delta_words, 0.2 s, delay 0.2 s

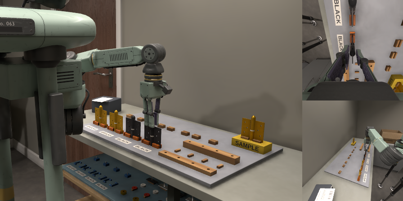R 11 315 1128, 0 100 0, 74 -1 67, 20. Base. Camera 425, 0 21 98, 100 -2 0

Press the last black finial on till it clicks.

R up 20 ccw 1 close 19
